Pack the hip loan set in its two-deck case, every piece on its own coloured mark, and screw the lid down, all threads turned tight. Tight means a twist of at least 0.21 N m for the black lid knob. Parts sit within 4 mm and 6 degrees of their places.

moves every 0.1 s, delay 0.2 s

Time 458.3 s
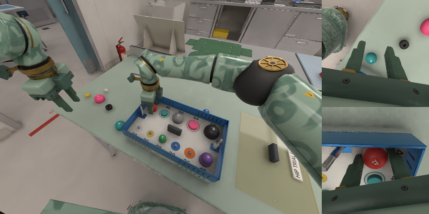C550 R488604334500600499522501598052e550537296 L423578316500600500506500600036e369537269

R501495499
R504481498
R510468496
R525463491
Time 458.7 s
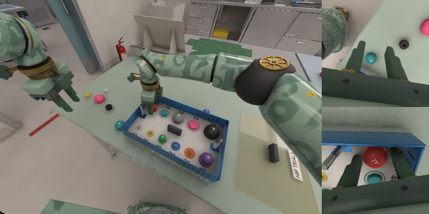C550 R490599333500600500522500598052e551535296 L423578316500600500506500600036e369537269

R541466486
R553480483
R560493481
R562500480499500500500
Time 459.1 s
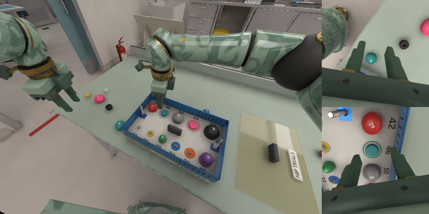C550 R508588328500600501522500598052e569525295 L423578316500600500506500600036e369537269

R563500479
R563500479
R563500480
R562501480
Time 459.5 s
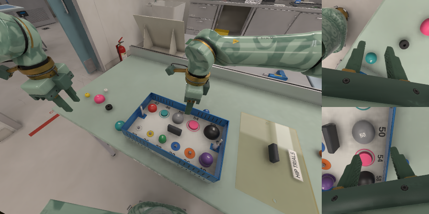C550 R532587321499600501521499598052e596523286 L423578316500600500506500600036e369537269

R562501479
R562500479
R563501479
R563504480
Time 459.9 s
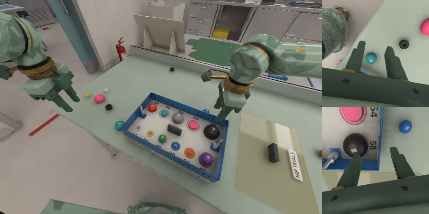C550 R562587312499600501521499598052e617523270 L423578316500600500506500600036e369537269

R563507480
R562509480
R562510479
R562510479
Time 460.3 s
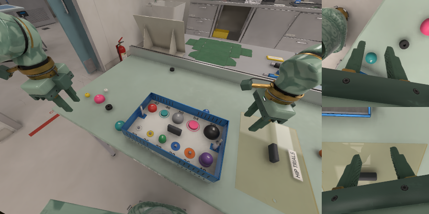C550 R585590305499600501521499598052e631527248 L423578316500600500506500600036e369537269

R562509480
R562509480499500499500
R562510480
R562510479
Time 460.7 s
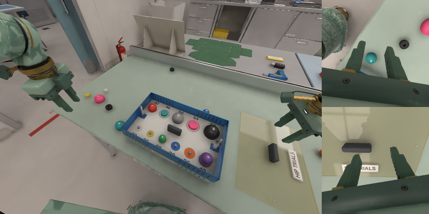C550 R615594296499600501521500598052e637534228 L423578316500600500506500600036e369537269

R563510479
R562510480
R560511480
R548513484499500499500
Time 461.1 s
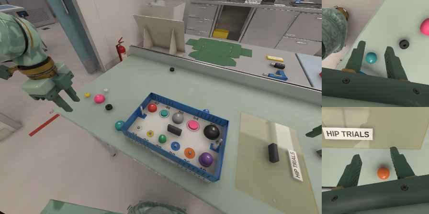C550 R638598289499600501521499598052e638539216 L423578316500600500506500600036e369537269

R533513488
R517508494
hold
R501500500
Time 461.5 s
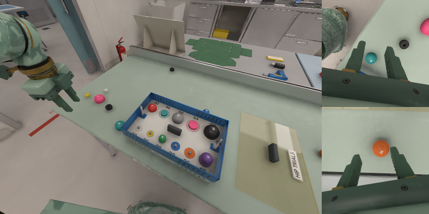C550 R653602284499600500522500598052e638540213 L423578316500600500506500600036e369537269

hold
R501501500
R501504504
R501508507
R501513506
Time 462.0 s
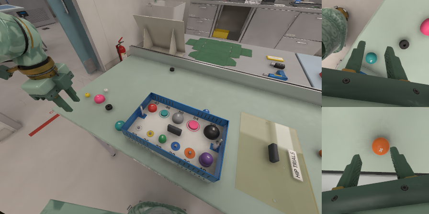C550 R653603285500600500521500598052e638540215 L423578316500600500506500600036e369537269

R501516504
R501516502
R500514500
R499510499
